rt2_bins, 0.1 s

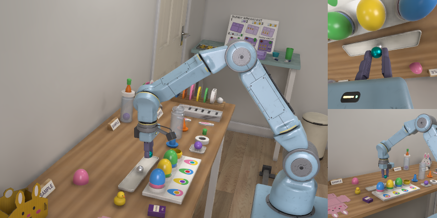R 559 100 93, -9 0 -100, 4 100 0, 24. Base. Camera 209 1391 750, 22 -91 -34, -96 -27 10

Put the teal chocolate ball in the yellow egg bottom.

0 122 112 131 128 125 129 172 128 128 128
